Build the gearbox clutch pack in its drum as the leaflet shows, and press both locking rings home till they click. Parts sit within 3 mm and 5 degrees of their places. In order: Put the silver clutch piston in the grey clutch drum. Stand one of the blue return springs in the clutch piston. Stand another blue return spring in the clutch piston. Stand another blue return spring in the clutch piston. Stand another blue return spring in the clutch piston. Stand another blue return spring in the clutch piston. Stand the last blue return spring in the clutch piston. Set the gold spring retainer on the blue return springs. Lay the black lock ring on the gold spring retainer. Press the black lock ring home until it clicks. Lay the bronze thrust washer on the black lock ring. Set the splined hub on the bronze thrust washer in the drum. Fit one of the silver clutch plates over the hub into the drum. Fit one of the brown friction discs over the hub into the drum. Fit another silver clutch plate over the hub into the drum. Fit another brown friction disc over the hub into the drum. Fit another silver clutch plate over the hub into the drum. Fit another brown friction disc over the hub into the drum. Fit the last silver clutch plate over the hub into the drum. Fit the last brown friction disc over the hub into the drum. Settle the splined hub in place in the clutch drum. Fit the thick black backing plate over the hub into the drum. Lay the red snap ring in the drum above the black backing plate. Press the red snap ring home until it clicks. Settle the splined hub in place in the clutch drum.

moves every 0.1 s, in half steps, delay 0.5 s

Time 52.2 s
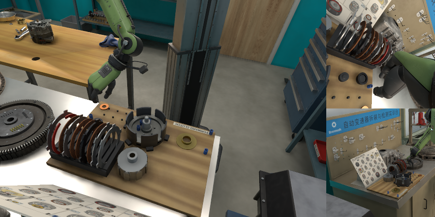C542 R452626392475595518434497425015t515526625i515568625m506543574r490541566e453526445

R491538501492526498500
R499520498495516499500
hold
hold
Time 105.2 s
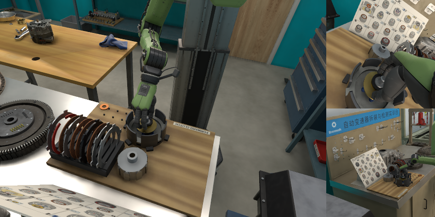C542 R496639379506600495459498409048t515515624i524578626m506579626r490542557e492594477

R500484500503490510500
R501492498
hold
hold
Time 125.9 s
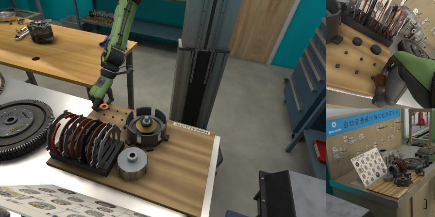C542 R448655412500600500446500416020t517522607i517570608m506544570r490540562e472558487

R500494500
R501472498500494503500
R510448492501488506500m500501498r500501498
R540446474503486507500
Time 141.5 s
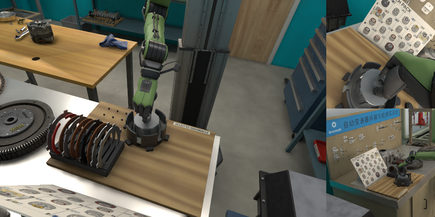C542 R496633378499600502473501404018t516523625i515568625m507545563r490543555e498574474

Rt499500500m500500506r500499506
R500498500i499500500m500500505
R500484500500502500500m500500504r500499503
R500470500
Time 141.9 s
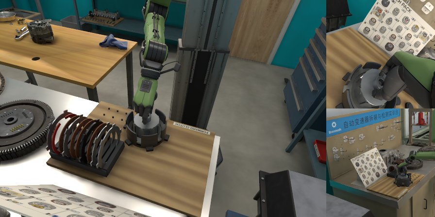C542 R496633378499600502473502404026t516518624i516574625m507544565r490542558e498574474

R500464500r500500501
R500466500
R500478500500500500500
R500494500500500500500
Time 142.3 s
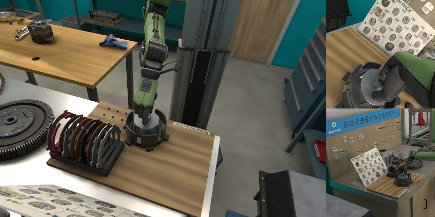C542 R496632378499600502473502404028t515517624i515577625m507544573r490540565e498574474

R500500500
hold
Ri500501500
Rt500497501i501505501m499499505
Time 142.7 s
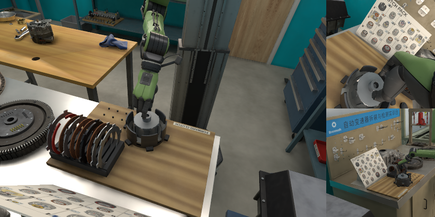C542 R496625378498600502472501404028t515517624i515576625m507544574r490540566e497573474

Rt500488502i503514502m499504523
Rt500479500i505521500m498527543
Rt500476498i507520499m499552544
Rt500482497i506515497m500555527
Rm503536507
Rm502517500
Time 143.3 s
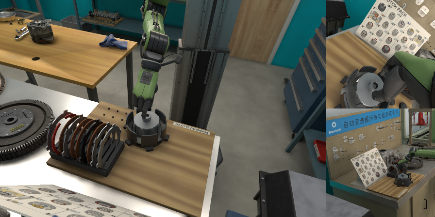C542 R496625378498600502472501404030t515516624i515578626m506544575r490540566e496573474

hold
R498500503t500504501i500493501m500495500
R479504519497496505500t500512501i500484501m500488500
R458506539491492509500t500513501
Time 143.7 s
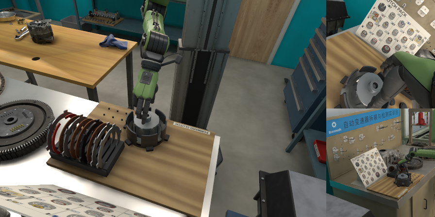C542 R496625378498600502472501404090t515491624i522602625m505589625r490540566e496573474

R438508557486488512500t500513500i500488500m500488500
R424508566486484512500t500512500i500488500m500488500
R420508568488480511500t500513500i500488500m500488500
R420508566490478508500t500513500i500488500m500488500
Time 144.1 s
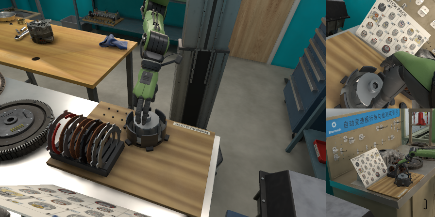C542 R496625378498600502472501404096t515488623i523604625m506604625r490540566e496573475

R418506564495474504500t500511500i500488500m500488500
R416506563499472502500t500510500i500488500m500488500
R415506562503472500500t500509500i500488500m500488500
R413504561504472498500t500509500i500488500m500487500
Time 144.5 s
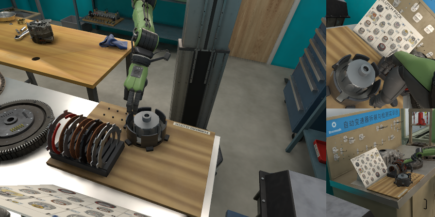C542 R482627391489599492482490402062t515507624i523583625m506586625r490540566e477560490

R414502559507472497500t500510500i500495500m500489500
R416498561507472497500t500510500i500495500m500494500
R417494562507472497500t500502499i500497499m500498499
R418490564507474497500t501513495i499491497m500492496r500500498
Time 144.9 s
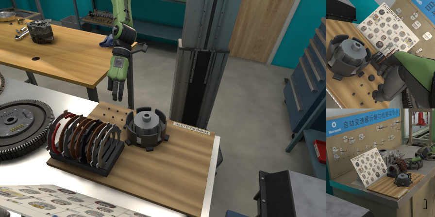C542 R466628403489599487499487401037t515519624i523569625m506573626r490540566e461544494

R420486566504476498500t500503500i500499500m500499500r500499500
R421482567504478498500t501513497i499495499m499494498r500500499
R424478566504480501500t503521492i498491496m499491496r500500497
R427472566503480502500t500497501i500501500m500501500r500500501
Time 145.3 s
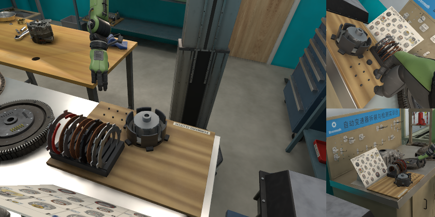C542 R448629416493599489520491402014t515531624i523560626m506559626r490540566e447526489

R430470568502482504500t499492503i501505501m501506502r500500502
R432466569501484506500m501506503
R433464570500484507500
R436462570501486508500
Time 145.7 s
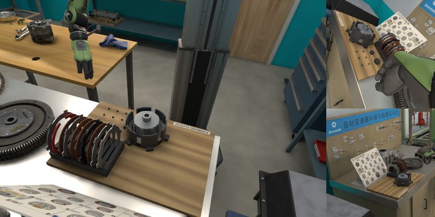C542 R430626430497600492537494407001t515539623i523555625m506555624r490540565e442518485

R447464561501488508500
R459470547500490507500
R476482527
hold
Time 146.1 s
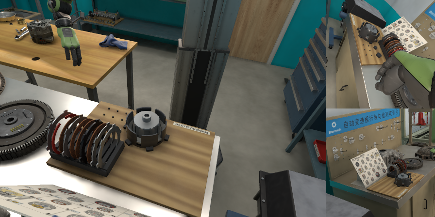C542 R414619445495600493550496413005t515537624i523557625m506557625r490540566e441515484

R500500500500500500500
hold
B500500501
B500500507
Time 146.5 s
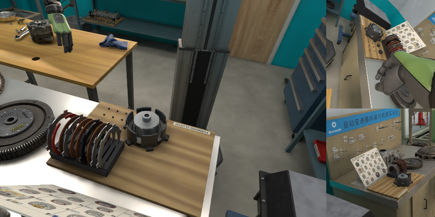C542 R402611458489599492558500418006t515536624i523557625m507558625r490540566e441514484

B500500518
B500500533
R501500496 B500500546
B500500556
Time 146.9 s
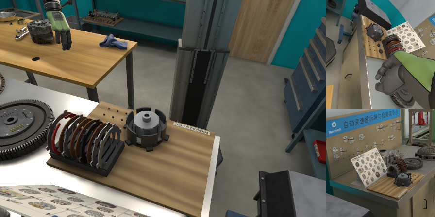C542 R401611459489599492558500418006t515536624i523557625m507558625r490540566e441514485

R501500496 B500500564
B500500571
R501498499 B500500575
B500500577
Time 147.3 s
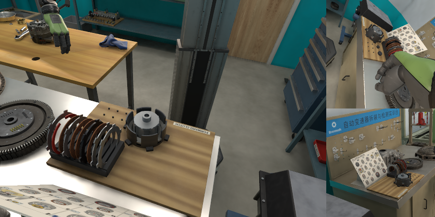C542 R403611448490599491563500422006t515536624i523557625m507558625r490540566e441514479

B500500576
B500500573
R501500502 B500500567
B500500559
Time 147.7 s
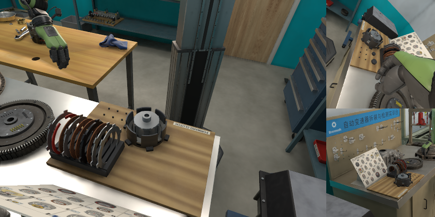C542 R414611413492599489579500438006t515536624i523557625m507558625r490540566e444514449

B500500549
R499500503 B500500538
B500500525
R497500503 B500500512
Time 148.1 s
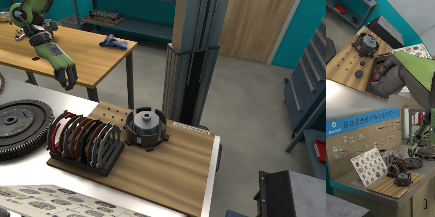C542 R432611382495599488590500457006t515536624i523557625m507558625r490540566e454514424

R495500504
R497500503
hold
hold
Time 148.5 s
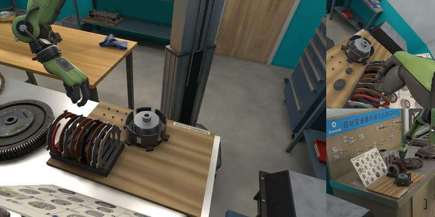C542 R444611367496599487595500468006t515536624i524557625m507558625r490540566e461514412

R503510495492498501500
R502522493482498504500
R501530491477498506500
R501532491474496504500
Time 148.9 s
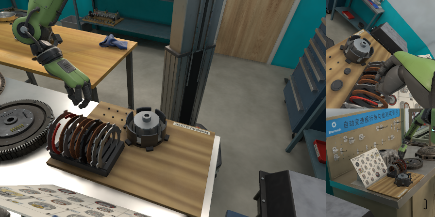C542 R444611367496599487595500469006t515536624i524557625m507558625r490540566e461514411

R502528493476498504500
R499524496480498503500
R497520497482500504500
R497516497485500505500
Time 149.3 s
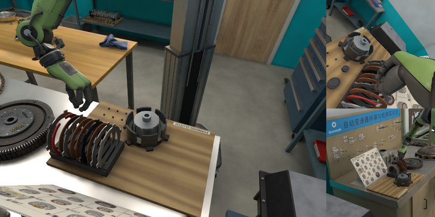C542 R444614366494598479595499470006t515536624i524557625m507558625r490540566e461516413

R497516497487500504500
R497516499487500504500
R500512500
hold
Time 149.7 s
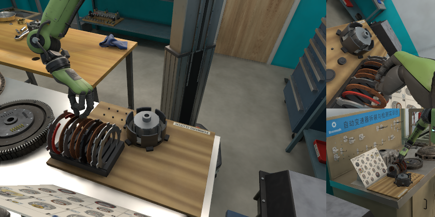C542 R444620364492592462596496471006t515536624i524557625m507558625r490540566e463526419

hold
Rm500502501
Rt500503501i500497501m500497501
Rm500496501
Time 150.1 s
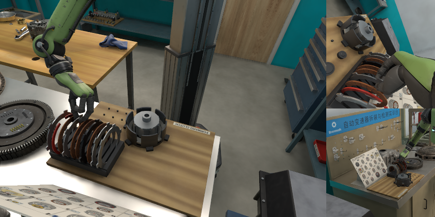C542 R444623363490588454596496472005t515537624i524557625m506557625r490540566e464529420

R497502499t500504500i500495500m500496500
Rt501503499i500498499m500500499
R499504498t501507497i499497498m500498498r500500499
Rt502512496i499496498m500496498r500500497
hold
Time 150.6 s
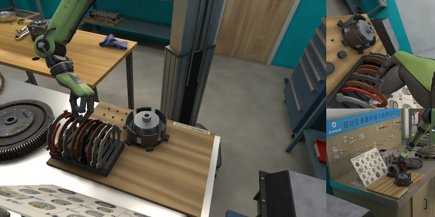C542 R444623363490588454596496472003t515538625i524557626m506554625r490540566e465530420

R497500499t501514495i499494498m499494497r500500497
R496490493508502499500t503526488i497488495m499488494r500500497
R494478489518504498500t505537479i496482491m498482489
R496466489525504498500r500500497
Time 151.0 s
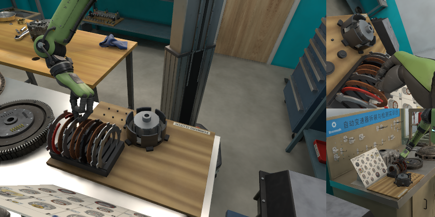C542 R444623363490588453596496472000t515539624i523554625m506553625r490540566e465530420

R501458489525502498500i497482491m497482489r500500497
R501450489524500496500
R500444487525502494500r500501498
R499438492528502490500
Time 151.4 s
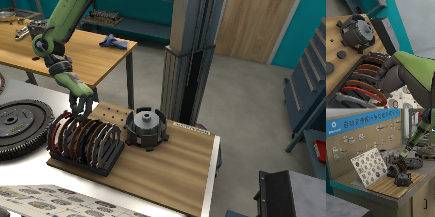C542 R443622362490590457596497471000t515541624i523553625m507553625r490540562e464529420

R501432496530500490500
R501426502532500487500r500501499
R503422503532502487500
R500422506527502487500
